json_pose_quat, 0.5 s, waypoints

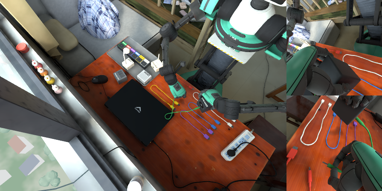R 491 -26 36, -18 2 -98, 15 99 -1, 0, tips 18 38 106, 19 54 108, 7 45 62, -10 43 55, -22 42 50. L 475 131 147, 0 0 -100, 62 79 0, 58, tips 27 -12 124, 20 -86 125, 3 -83 126, -14 -79 122, -28 -79 109. Base. Camera 906 104 878, -26 -31 -91, -71 70 -3
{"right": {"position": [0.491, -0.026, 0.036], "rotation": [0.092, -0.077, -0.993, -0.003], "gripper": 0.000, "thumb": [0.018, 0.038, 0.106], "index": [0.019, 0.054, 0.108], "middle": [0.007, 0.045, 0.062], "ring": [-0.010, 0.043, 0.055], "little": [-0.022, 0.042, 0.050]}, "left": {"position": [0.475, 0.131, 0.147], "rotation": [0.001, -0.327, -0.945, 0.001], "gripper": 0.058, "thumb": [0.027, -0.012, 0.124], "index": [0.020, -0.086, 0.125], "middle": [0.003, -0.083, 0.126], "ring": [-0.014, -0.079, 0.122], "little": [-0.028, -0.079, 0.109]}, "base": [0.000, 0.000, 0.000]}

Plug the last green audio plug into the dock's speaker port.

{"right": {"position": [0.490, -0.066, 0.087], "rotation": [-0.084, -0.029, -0.996, -0.020], "thumb": [0.019, 0.051, 0.098], "index": [0.022, 0.040, 0.099], "middle": [0.007, 0.046, 0.062], "ring": [-0.010, 0.044, 0.055]}, "left": {"position": [0.479, 0.110, 0.156], "rotation": [-0.002, -0.303, -0.953, 0.002], "gripper": 0.043, "thumb": [0.024, -0.068, 0.100], "index": [0.021, -0.049, 0.116], "middle": [0.005, -0.066, 0.121], "ring": [-0.013, -0.072, 0.121]}}
